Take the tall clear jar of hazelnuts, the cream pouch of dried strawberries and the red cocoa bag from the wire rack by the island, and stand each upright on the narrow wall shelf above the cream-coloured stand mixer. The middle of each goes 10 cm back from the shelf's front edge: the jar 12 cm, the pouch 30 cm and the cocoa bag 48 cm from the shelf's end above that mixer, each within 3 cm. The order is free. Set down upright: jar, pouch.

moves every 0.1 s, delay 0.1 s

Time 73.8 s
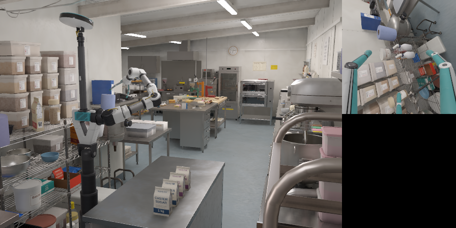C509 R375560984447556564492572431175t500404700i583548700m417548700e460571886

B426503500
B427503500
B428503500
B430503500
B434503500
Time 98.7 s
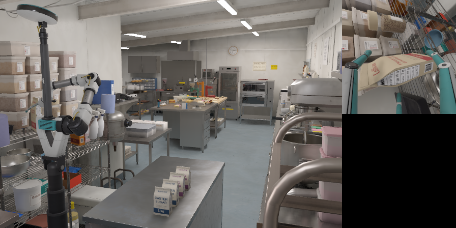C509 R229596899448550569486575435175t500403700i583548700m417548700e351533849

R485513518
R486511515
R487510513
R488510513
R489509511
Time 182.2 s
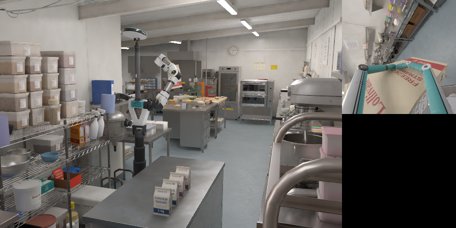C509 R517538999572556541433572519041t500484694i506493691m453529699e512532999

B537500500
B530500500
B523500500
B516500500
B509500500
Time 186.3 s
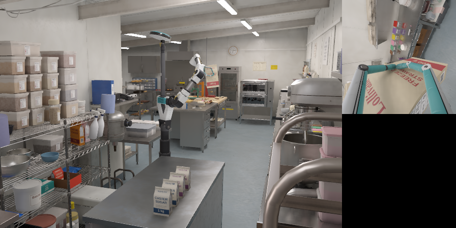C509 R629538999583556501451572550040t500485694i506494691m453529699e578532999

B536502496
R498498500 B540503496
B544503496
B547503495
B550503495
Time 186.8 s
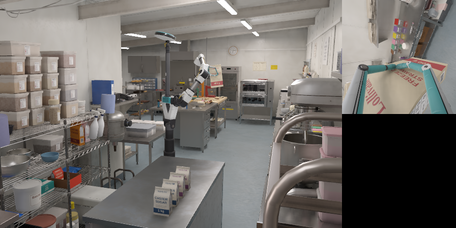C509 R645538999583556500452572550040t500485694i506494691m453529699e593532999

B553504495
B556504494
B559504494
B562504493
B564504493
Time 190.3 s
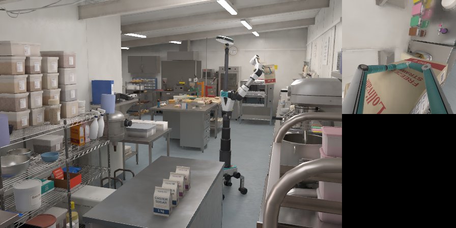C509 R849538999582556485462572558040t500485694i506494691m453529699e784532999

B541503496
B538502497
B534502497
B530502496
B526502497
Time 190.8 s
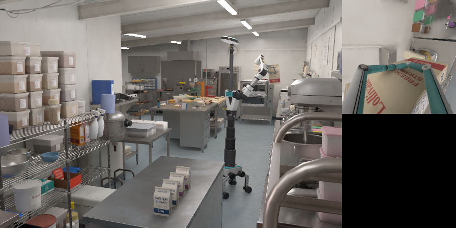C509 R867538999581556483463572559040t500485694i506494692m453529699e799532999

B523502498
Rt500522491i478509494 B519501498
B514501498
B510500499
B506500500
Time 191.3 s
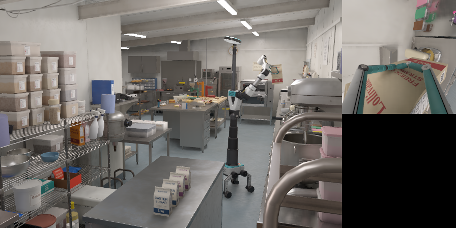C509 R876538999581556483463572559040t500485694i506494692m453529699e807532999

hold
hold
hold
hold
hold
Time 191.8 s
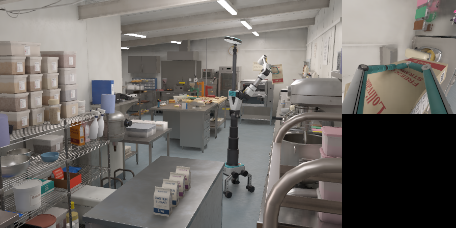C509 R876538999581556483463572559040t500485694i506494692m453529699e807532999

hold
hold
hold
B502501500
B508503499
B517506499
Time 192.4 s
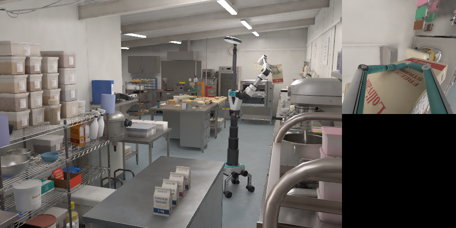C509 R876538999581556483463572559040t500485694i506494692m453529699e808532999

B526509498
B534512497
B542515497
B549517497
B555519496
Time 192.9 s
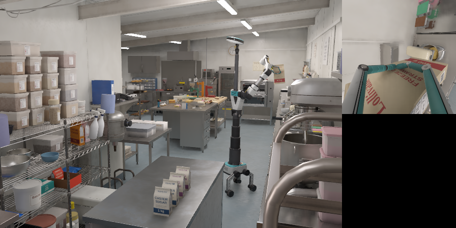C509 R889538999581556482464572559040t500485694i506494692m453529699e821532999

B559520496
B563522495
B566523495
B568524495
B568523495
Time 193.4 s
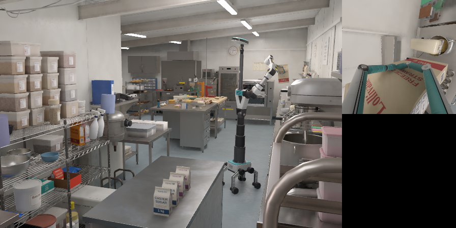C509 R913538999581556481465572560040t500485694i506494692m453529699e845532999

B567523495
B565523496
B562522496
B558520496
B553518496
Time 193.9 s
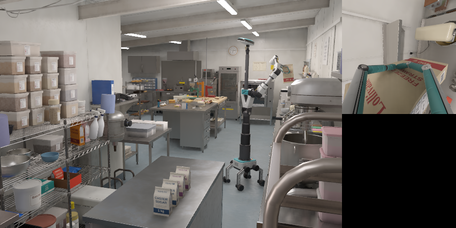C509 R941538999580556479466572560040t500485694i506494692m453529699e869532999

B547517496
B540514497
B533511498
B524508499
B515506499
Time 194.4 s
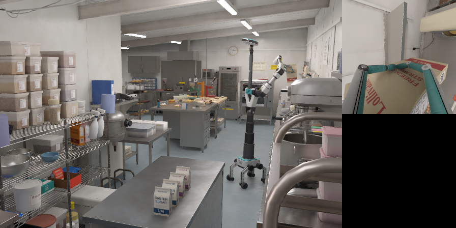C509 R956538999580556478466572561040t500485694i506494692m453529699e884532999

hold
hold
hold
hold
hold
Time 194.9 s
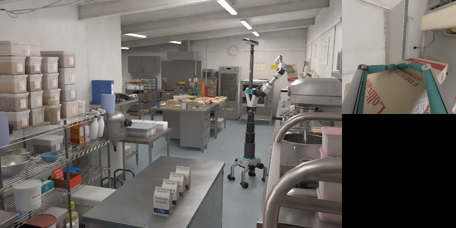C509 R957538999580556478467572561040t500485694i506494692m453529699e885532999

hold
hold
Ri477509493
hold
hold
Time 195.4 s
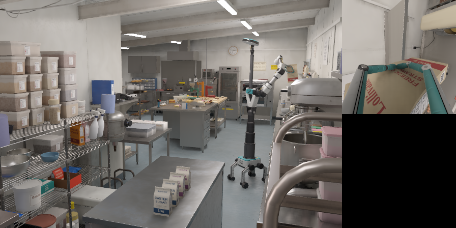C509 R957538999580556478466572561040t500485694i506494692m453529699e885532999

R505497496
R513497490
R525496482501500501500
R534496476
R543495471
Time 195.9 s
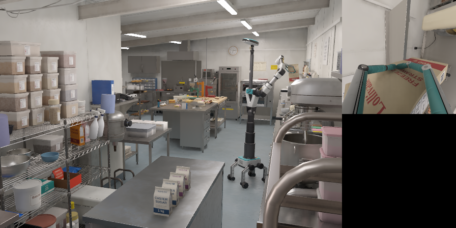C509 R965538999580557479466571561040t500485694i506494692m453529699e887534999

R547495468501499501500
R549495467
R549495466
R548495466501500500500
R548495467501499500500
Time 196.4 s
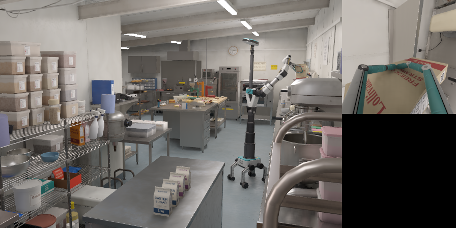C509 R989537999579559480464570562040t500485694i506494692m453529699e892539999

R548494467501499500500
R549494467501499501500
R548494468
R547495469501500500500t500521492
R542497474
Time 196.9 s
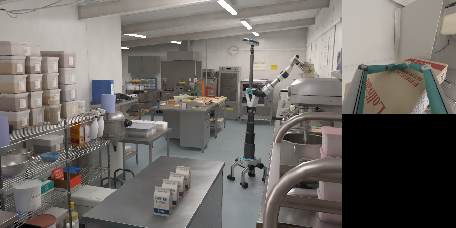C509 R999536999577561481461568562040t500485694i506494692m453529699e897543999

R537500479501500499500
R531505485
R527508491
R521511494
R514511497
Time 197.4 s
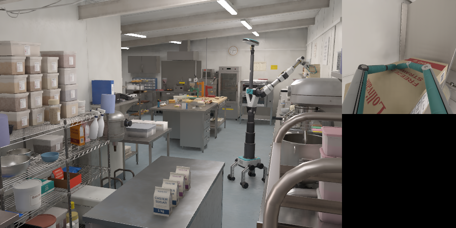C509 R999539999577561482461568563040t500485694i506494692m453529699e901546999

R508511498
R504510498
R504509498
R505508498
hold
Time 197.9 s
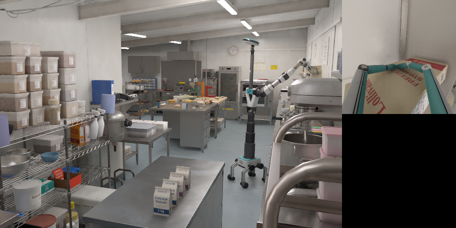C509 R999544999578560482462568563040t500485694i506494692m453529699e903549999

hold
hold
hold
R498501500t500516494i485502495m542470490
R498501501499500500500t500505498i494502499m514489499
Rt500499500i500501500m499500500
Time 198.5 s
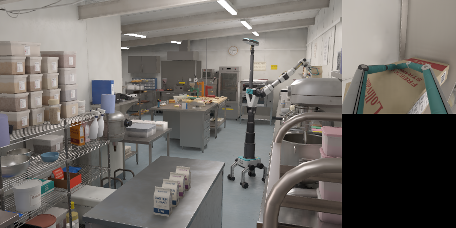C509 R999544999578561482462568563041t500484694i506493691m453529699e903549999

Ri501501500m499500500
Rt500499500i502502500m499500500
Rt500498500i502502500
Rt500491501i508507502m497501500
Rt500476504i520517506m491503501
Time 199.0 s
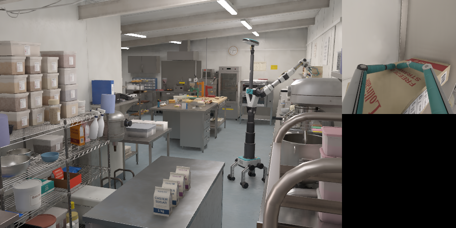C509 R999545999577561481462568562049t500479695i510496692m448532699e904550999

Rt500473504i529524507m485506501
Rt500476503i529523505m485507500
Rt500482501i524518502m487507500
Rt500483500i519513500m488507499
Rt500483500i517511500m487508500
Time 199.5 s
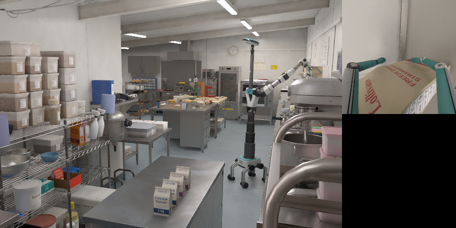C509 R999545999577560481462568562118t500443700i549527700m428541700e904550999

Rt500484500i514509500
hold
Rm499500500
hold
hold
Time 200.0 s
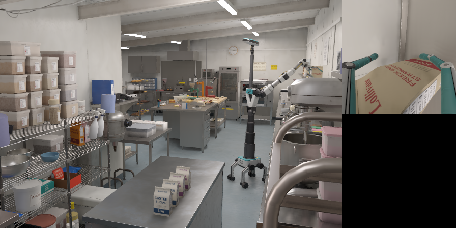C509 R999545999577560481462568562153t500424700i565538700m417548700e904550999

Ri501500500
hold
hold
hold
Rm500501500
hold
hold
hold
hold
Rm501499500
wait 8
R495499501
hold
hold
hold
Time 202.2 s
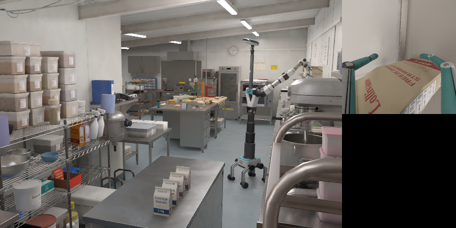C509 R999545999577560481462568562153t500424700i566538700m417548699e903550999

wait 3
Rm502499500
R494496501t500498500i501501500m505497500
R488492503m509495500
R481486504t500497500i503502500m510494500
R475480506t500501500i499499500m501499501
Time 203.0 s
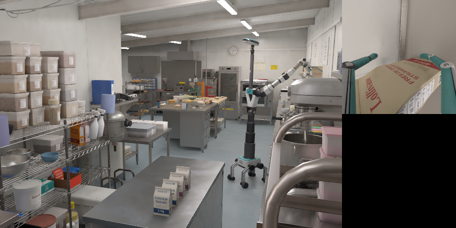C509 R999543999577560481462568562148t500422700i567539700m427542700e903548999

R472477507t500501500i499499500m498501501
R470477508t500499500i500501500m499500500
R467477509t500494500i505503500
R462477509t500494500i506504500m502499499
R456477510t500494500i506503500m498501500
